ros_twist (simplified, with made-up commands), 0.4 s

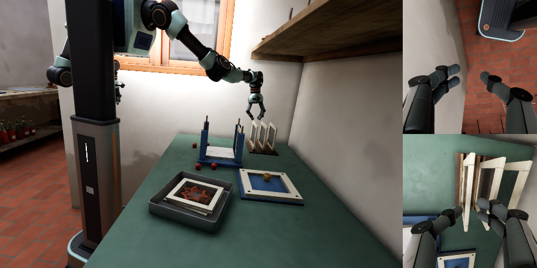R 496 -626 197, 5 -15 -99, 43 -89 16, 22, tips 0 -20 145, 12 20 146, -12 19 147. L 263 257 204, 2 2 -100, -99 -11 -2, 32, tips 0 25 145, 12 -24 147, -12 -24 147. Base. Camera -790 -778 437, 89 35 -28, 38 -92 7

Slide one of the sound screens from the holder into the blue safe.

right_twist: {linear: {x: 0.012, y: 0.002, z: -0.020}, angular: {x: 0.00, y: -0.04, z: -0.31}}
right_gripper: {position: 0.023}
right_thumb: {thumb_x: 0.000, thumb_y: 0.000, thumb_z: 0.000}
right_index: {index_x: 0.000, index_y: 0.000, index_z: 0.000}
right_middle: {middle_x: 0.000, middle_y: 0.000, middle_z: 0.000}
left_twist: {linear: {x: 0.000, y: 0.000, z: 0.000}, angular: {x: 0.00, y: 0.00, z: 0.00}}
left_gripper: {position: 0.032}
left_thumb: {thumb_x: 0.000, thumb_y: 0.000, thumb_z: 0.000}
left_index: {index_x: 0.000, index_y: 0.000, index_z: 0.000}
left_middle: {middle_x: 0.000, middle_y: 0.000, middle_z: 0.000}
cmd_vel: {linear: {x: 0.000, y: 0.000}, angular: {z: 0.000}}
